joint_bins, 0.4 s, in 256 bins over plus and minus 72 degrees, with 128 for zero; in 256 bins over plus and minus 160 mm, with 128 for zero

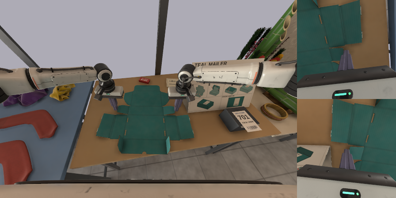R joints 92 31 -112 89 -89 71 -121, 493 -171 37, 0 -4 -100, 2 100 -4, 0. L joints 87 36 -105 89 86 -75 52, 499 203 37, 0 4 -100, 2 100 4, 0. Torso joints 358. Base. Head 0 50. Camera 147 0 543, 64 0 -77, 0 -100 0

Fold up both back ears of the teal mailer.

133 126 132 129 133 134 131 0 137 125 126 130 135 125 131 0 122 128 128 128 128 128
